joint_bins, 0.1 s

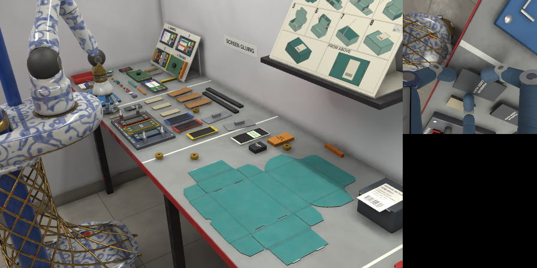R joints -67 48 -23 125 59 19 -8, 304 259 9, 0 -1 -100, 100 3 0, 41, tips 0 -31 134, 25 12 133, -25 12 133. Torso joints 558. Base. Camera -137 -1538 808, 40 79 -47, 87 -48 -7

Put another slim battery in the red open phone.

126 126 126 129 126 129 130 47 128 128 128 128 128 128 128 128 128 128 128 128 128
